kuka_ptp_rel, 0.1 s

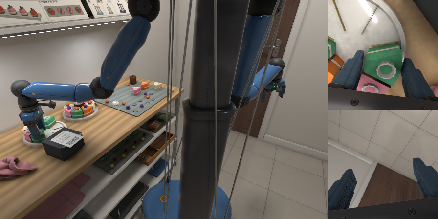R joints 54 -13 126 0 -92 -55, 281 -494 94, 21 -29 -93, 3 96 -29, 94. L joints 93 26 72 0 -98 7, 54 729 53, 0 0 -100, -99 -17 0, 62. Torso joints 711. Base. Camera -695 181 603, 86 -4 -51, -5 -100 0

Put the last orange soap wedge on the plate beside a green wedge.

L: PTP_REL {A1 -0.32, A2 -0.62, A3 3.27, A4 0.07, A5 -2.12, A6 0.08}
